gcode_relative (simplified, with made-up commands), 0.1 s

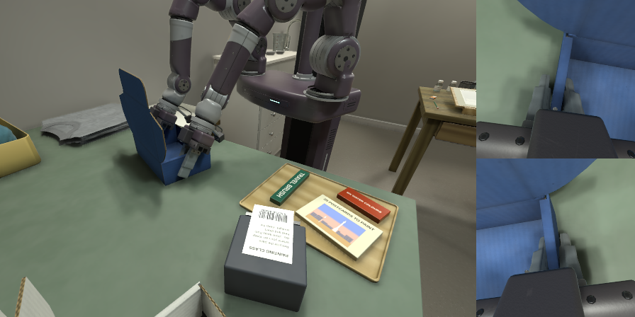R 517 -131 25, 58 4 -81, 9 -100 1, 13. L 495 90 27, 58 13 -81, 10 -99 -9, 17. Base. Camera 663 596 379, -50 -70 -52, -82 57 2

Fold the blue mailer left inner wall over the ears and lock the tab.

T1 G91 G1 X0.0 Y0.0 Z0.0 A0.0 B0.0 C0.0 S6.5
T2 G91 G1 X-0.1 Y0.1 Z0.4 A-0.3 B0.1 C-0.1 S12.3
